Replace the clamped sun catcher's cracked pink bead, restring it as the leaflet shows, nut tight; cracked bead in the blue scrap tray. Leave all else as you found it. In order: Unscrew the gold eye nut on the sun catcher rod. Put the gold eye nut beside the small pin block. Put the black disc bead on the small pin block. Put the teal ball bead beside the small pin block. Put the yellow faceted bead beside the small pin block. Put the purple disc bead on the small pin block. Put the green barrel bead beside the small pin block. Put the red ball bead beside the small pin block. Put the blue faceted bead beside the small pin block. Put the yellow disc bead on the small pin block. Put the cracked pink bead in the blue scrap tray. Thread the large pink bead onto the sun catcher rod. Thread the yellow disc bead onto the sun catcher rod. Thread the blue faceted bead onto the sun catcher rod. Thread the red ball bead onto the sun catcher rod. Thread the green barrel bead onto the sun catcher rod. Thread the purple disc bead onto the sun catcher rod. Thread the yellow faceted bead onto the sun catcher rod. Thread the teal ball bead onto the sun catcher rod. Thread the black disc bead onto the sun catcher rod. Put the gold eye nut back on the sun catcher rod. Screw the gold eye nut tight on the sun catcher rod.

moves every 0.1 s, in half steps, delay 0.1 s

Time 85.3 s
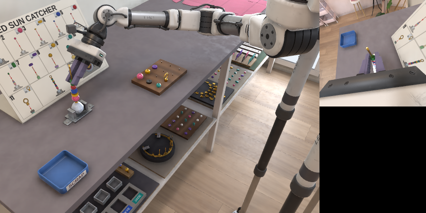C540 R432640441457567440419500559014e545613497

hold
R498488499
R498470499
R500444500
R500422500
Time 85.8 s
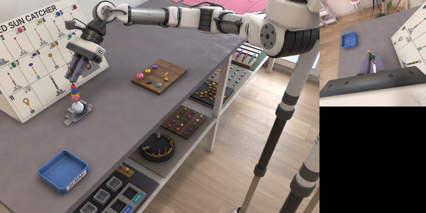C540 R432636441457567440419500559014e545612498

R500412500
R502416501
R510436508
R524456518
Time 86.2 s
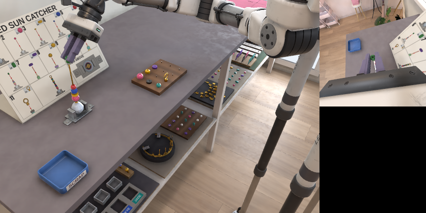C540 R433617441457567440419500558014e543602500

R541480536
R559502551
R571518559
R574530562
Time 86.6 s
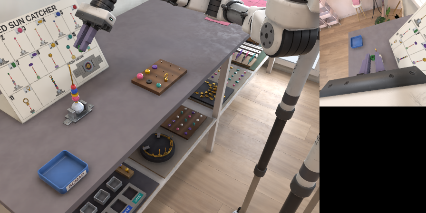C540 R443615450456567440419500559014e552601503

R574536562
R573540560
R573542560
R573544561
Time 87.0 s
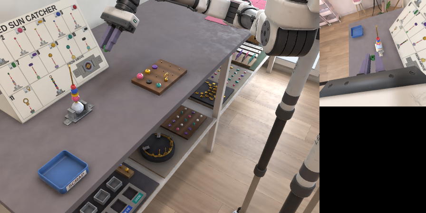C540 R459623463456567440419500559014e570609505

R573544561
R573544560
R573544560
R571544561
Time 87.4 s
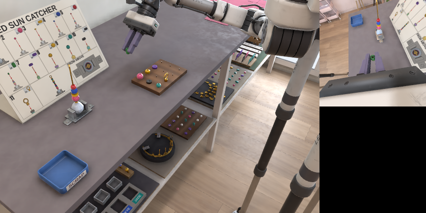C540 R475632477456567440419500559014e586616502

R571542561
R571544561
R573544561
R569546558
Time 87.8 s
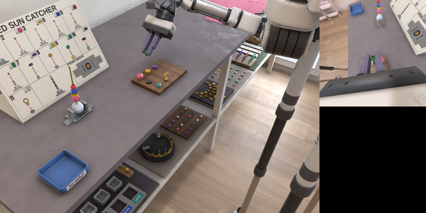C540 R491642490456567440419500559014e599621498

R560552549
R548556539
R533556528
R520552517
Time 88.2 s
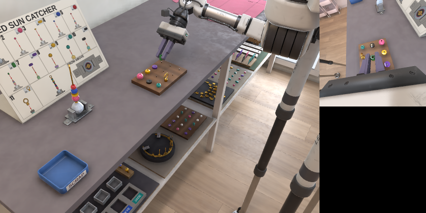C540 R503653501457567440419500559014e608624493

R510538509500500500500
R505524504
hold
R500502500
